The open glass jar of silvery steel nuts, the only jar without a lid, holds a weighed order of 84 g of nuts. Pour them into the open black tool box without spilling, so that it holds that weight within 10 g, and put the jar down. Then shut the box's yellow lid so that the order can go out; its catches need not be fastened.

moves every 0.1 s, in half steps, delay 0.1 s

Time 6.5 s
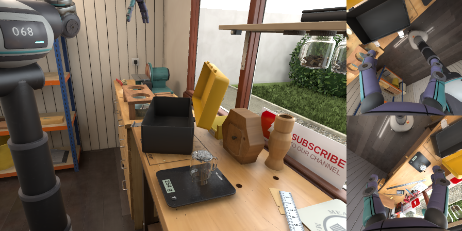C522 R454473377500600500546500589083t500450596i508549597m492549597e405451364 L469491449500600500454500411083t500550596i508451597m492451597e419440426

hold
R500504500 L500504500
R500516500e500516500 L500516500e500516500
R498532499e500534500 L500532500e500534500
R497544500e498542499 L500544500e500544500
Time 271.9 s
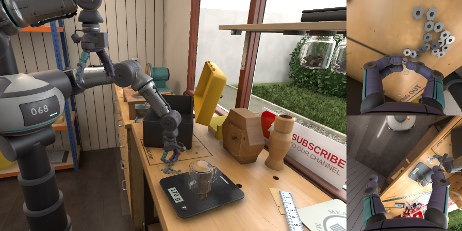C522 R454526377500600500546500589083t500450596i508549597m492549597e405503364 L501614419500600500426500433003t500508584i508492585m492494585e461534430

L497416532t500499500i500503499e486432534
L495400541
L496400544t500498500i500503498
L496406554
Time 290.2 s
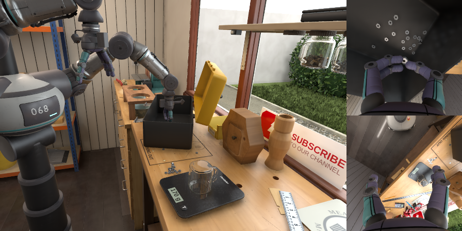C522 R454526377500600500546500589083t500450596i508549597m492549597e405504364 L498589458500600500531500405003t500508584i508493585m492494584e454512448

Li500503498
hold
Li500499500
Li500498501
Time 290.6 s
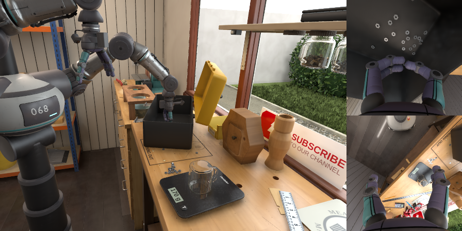C522 R454526377500600500546500589083t500450596i508549597m492549597e405504364 L498590458500600500531500405001t500507584i508495584m492494584e455513448

hold
hold
hold
hold
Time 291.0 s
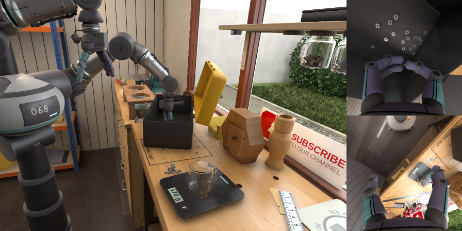C522 R454526377500600500546500589083t500450596i508549597m492549597e405504364 L498590458500600500531500405002t500507584i508494585m492494584e455513448

L500498500t500503500i500497500m500497500
L500492500t500506500i500495500m500494500
L500476497500496500500i500495500
L499462492500490500500
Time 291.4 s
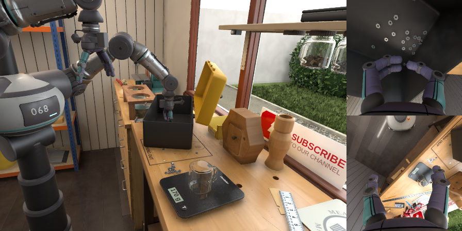C522 R454526377500600500546500589083t500450596i508549597m492549597e405504364 L498589458500600500531500405006t500509584i508492585m492492584e455512448

L498456462500480500500
L498458427500472500500
L498474406500470500500
L499490398500470500500
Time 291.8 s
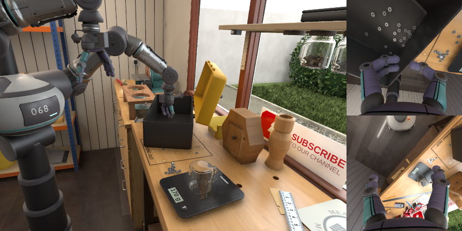C522 R454526377500600500546500589083t500450596i508549597m492549597e405504364 L497580447500600500546500411013t500513584i508488585m492488584e451508441

L497498397500472500500
L495500396500472500500
L497500394500470500500
L498504396500470500500
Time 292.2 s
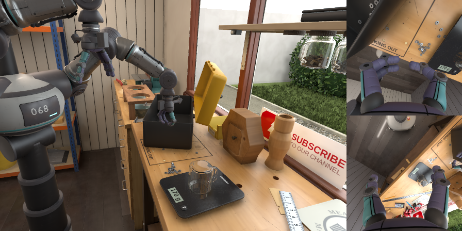C522 R454526377500600500546500589083t500450596i508549597m492549597e405504364 L497579424500600501564500423013t500513584i508488585m492488584e448510426

L498522403500472500500
L499542416498474499500
L499568446498480499500
L499590474500486500500
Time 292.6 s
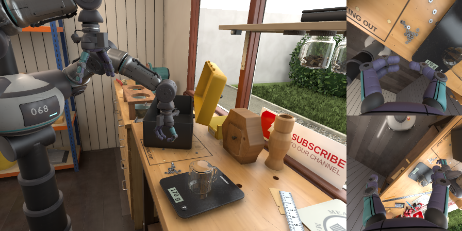C522 R454526377500600500546500589083t500450596i508549597m492549597e405504364 L496586404500600500578500438013t500513584i508488585m492488584e446519414

L499598492500492500500
L500594500500496500500
L502576501500496500500
L500552500
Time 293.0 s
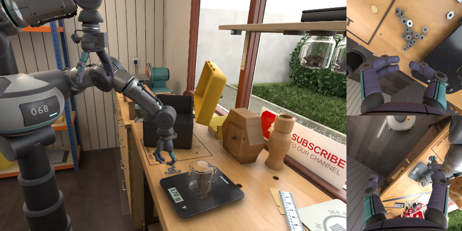C522 R454526377500600500546500589083t500450596i508549597m492549597e405504364 L496607402500600500582500443013t500513584i508488585m492488584e451531411

L499526502
hold
hold
hold
L500508500
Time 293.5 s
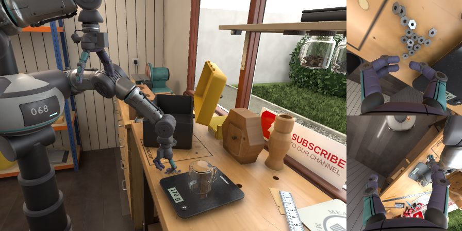C522 R454526377500600500546500589083t500450596i508549597m492549597e405504364 L496612402500600500582500443013t500513584i508488585m492488584e452536411

L500518500500502500500
L500518500
L500512500
hold
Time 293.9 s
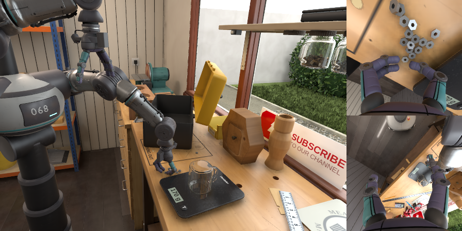C522 R454526377500600500546500589083t500450596i508549597m492549597e405504364 L496615402500600500582500443013t500513584i508488585m492488584e453539412

hold
Lt500498500i500502500m500501500
Lt500495500i500505500m500505500
Lt500495500
Li500504500
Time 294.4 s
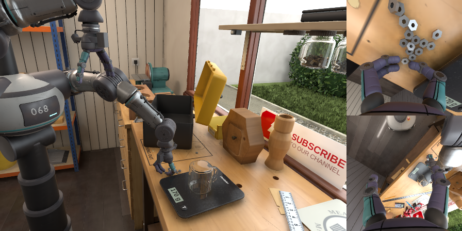C522 R454526377500600500546500589083t500450596i508549597m492549597e405504364 L496615402500600500582500443010t500511584i508490585m492489584e453539412

Lt500499499i500501499m500501499
Lt500501500i500502500m500501500
Lt500500499i500501499
Lt500499499i500502499m500501500
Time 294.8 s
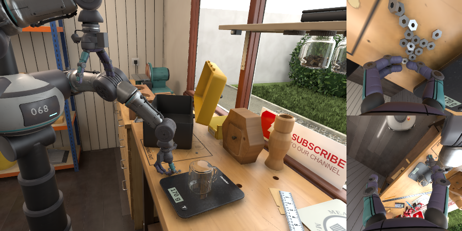C522 R454526377500600500546500589083t500450596i508549597m492549597e405504364 L496615402500600500582500443005t500509584i508492585m492493584e453539412

Lt500499500i500501500m500500501
Lt500498499i500502499m500501499
hold
L500498500t500499500i500501500m500501500
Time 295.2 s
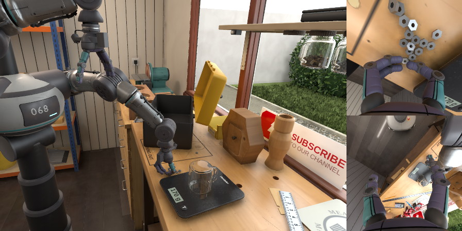C522 R454526377500600500546500589083t500450596i508549597m492549597e405504364 L496615402500600500582500443005t500509584i508492585m492493585e453539412

L500494500t500499499i500502499
L500490500t500498499
L499484504t500498499m500501500
L501460530
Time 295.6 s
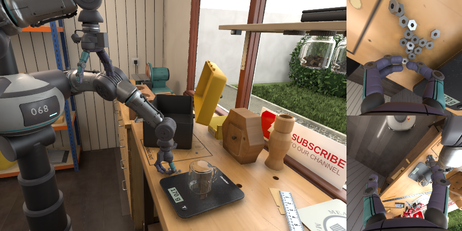C522 R454526377500600500546500589083t500450596i508549597m492549597e405504364 L497614402500600500582500443004t500508583i508492585m492494584e453538412

L503434558
L502420573t500499501i500502500m500499501
L504420574
L504422574
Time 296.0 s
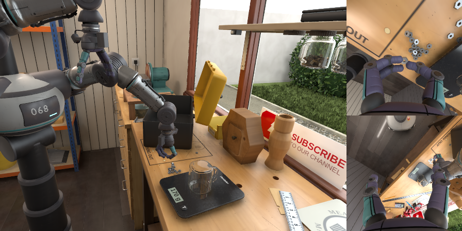C522 R454526377500600500546500589083t500450596i508549597m492549597e405504364 L497602413500600500582500443003t500508584i508492585m492495584e452526416

L504424574t500498500i500502499
L504432581
L505444590t500498499
L505462597i500503498
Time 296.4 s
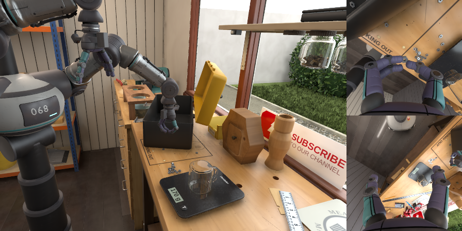C522 R454526377500600500546500589083t500450596i508549597m492549597e405504364 L498586430500600500582500443004t500508585i508493586m492494585e450514425

L506484602t500498498
L505510597500500500500
L505532582
L504542550t500498498
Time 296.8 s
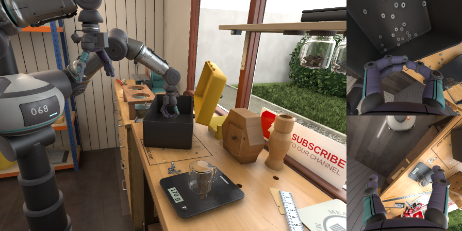C522 R454526377500600500546500589083t500450596i508549597m492549597e405504364 L499582451500600500582500443003t500508585i508493585m492494585e453511437

L501540520
L499524502
L498508499i500503498
hold
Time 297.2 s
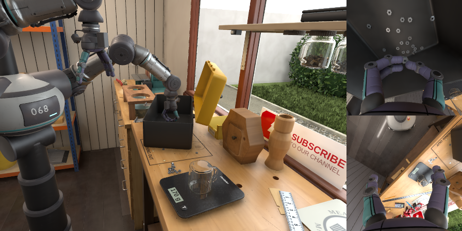C522 R454526377500600500546500589083t500450596i508549597m492549597e405504364 L500590458500600500582500443003t500508584i508493585m492494585e456516442

Li500504498
Lt500497498
hold
hold
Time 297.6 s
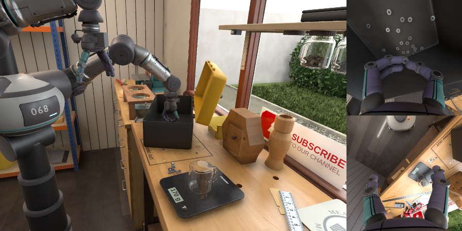C522 R454526377500600500546500589083t500450596i508549597m492549597e405504364 L500590458500600500582500443003t500508584i508493585m492494585e456516442

hold
hold
hold
L500498500t500500498i500501499m500497500
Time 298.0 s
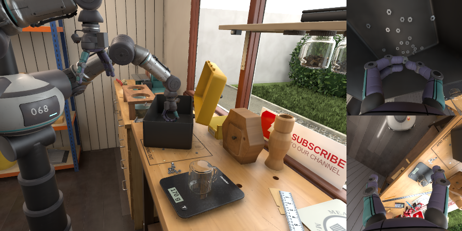C522 R454526377500600500546500589083t500450596i508549597m492549597e405504364 L500590457500600500582500443003t500508584i508493585m492494585e456516442

L500494500t500503498i500498499m500495500
L500478497500498500500t500504498i500497499
L499462492500496500500t500504499i500497499
L499456463500492500500t500503501i500497501
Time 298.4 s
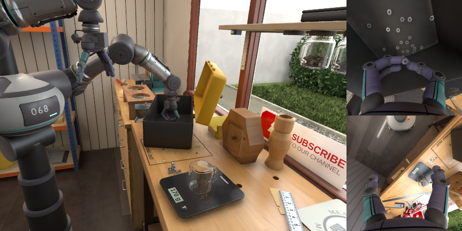C522 R454526377500600500546500589083t500450596i508549597m492549597e405504364 L500588457500600500582500443008t500510583i508492584m492490585e456515442

L499458428500490500500
L500472407500488500500
L500488397500488500500t500500501i500499500
L498498396500488500500
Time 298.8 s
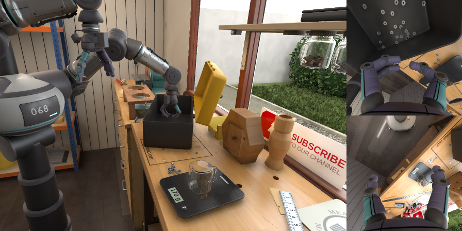C522 R454526377500600500546500589083t500450596i508549597m492549597e405504364 L500580444500600500586500449013t500513583i508489585m492489585e451511433

L500500397500488500500
L500502397500488500500
L500506397498488499500
L500522404498488499500
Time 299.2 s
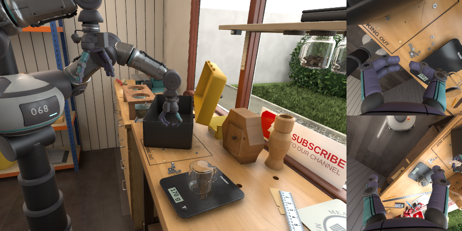C522 R454526377500600500546500589083t500450596i508549597m492549597e405504364 L500579421500600501590500457013t500513584i508488585m492489585e448515420

L500542417500490500500
L501568444500492500500
L500590473
L500598493500498500500
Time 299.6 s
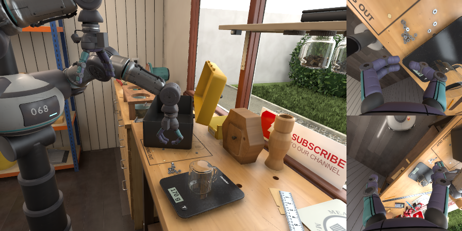C522 R454526377500600500546500589083t500450596i508549597m492549597e405504364 L500589403500600500593500464013t500513584i508488585m492489585e449525412

L500594500500498500500
L499574502
L499552502
L500526500
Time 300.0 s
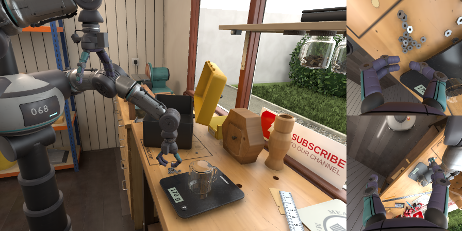C522 R454526377500600500546500589083t500450596i508549597m492549597e405504364 L500608402500600500594500466013t500513584i508488585m492489585e453537412

hold
hold
hold
L500510500500496500500
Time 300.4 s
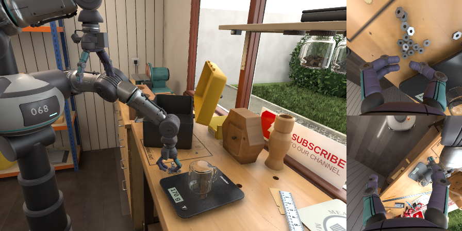C522 R454526377500600500546500589083t500450596i508549597m492549597e405504364 L500612402500600500594500466013t500513584i508488585m492489585e453540412

L500518500500494500500
L500516500500496500500
L500512500500498500500
hold
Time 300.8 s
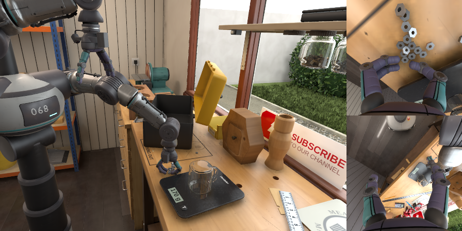C522 R454526377500600500546500589083t500450596i508549597m492549597e405504364 L500615402500600500595500468013t500513584i508488585m492489585e454542412

hold
Lt500498500i500502500m500502500
Lt500495500i500505500m500505500
Lt500495500
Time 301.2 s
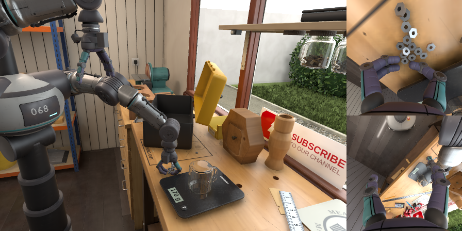C522 R454526377500600500546500589083t500450596i508549597m492549597e405504364 L500615402500600500595500469011t500512584i508489585m492490585e454543412

Lt500499499i500501499m500501499
Lt500499499i500501499m500501499
Lt500499499m500501499
hold
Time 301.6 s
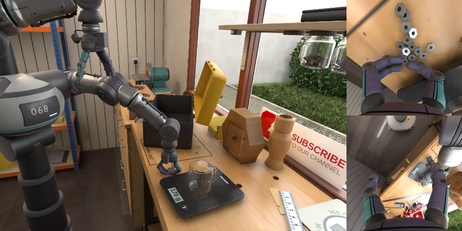C522 R454526377500600500546500589083t500450596i508549597m492549597e405504364 L500615402500600500595500469005t500509583i508492584m492493584e454543412

Lt500498501i500502501m500501501
Lt500499499i500501500m500501500
Lt500499500i500501500
Lt500499499
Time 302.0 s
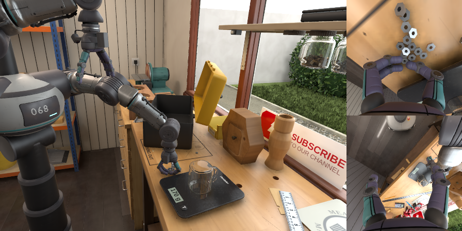C522 R454526377500600500546500589083t500450596i508549597m492549597e405504364 L500615402500600500595500469004t500508584i508492585m492494585e454543412

Lt500498499i500502499m500501499
Lt500499500i500501500m500500501
Lt500499499i500502499m500501500
Lt500499499
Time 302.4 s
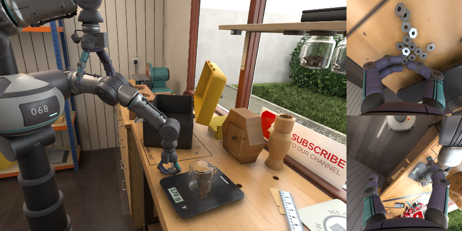C522 R454526377500600500546500589083t500450596i508549597m492549597e405504364 L500615402500600500595500469004t500508584i508492585m492494584e454543412

L500498500t500499500i500502500m500499500
L500494500t500499501
L500490500i500503500
L499484504i500503499
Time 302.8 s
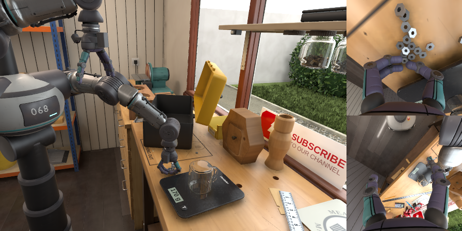C522 R454526377500600500546500589083t500450596i508549597m492549597e405504364 L500615402500600500595500469004t500508584i508492586m492494585e454542412

L500458532i500503499
L500432559
L498422572t500498499i500503498
L498422572
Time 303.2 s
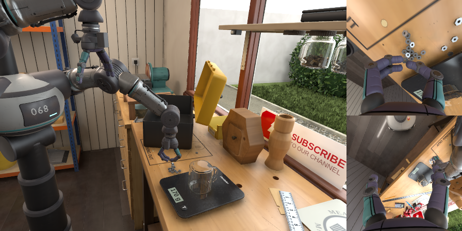C522 R454526377500600500546500589083t500450596i508549597m492549597e405504364 L500606409500600500595500469004t500508585i508493586m492493585e453533414

L498420572t500498498i500503498
L498422575
L498432582t500497498
L499446590
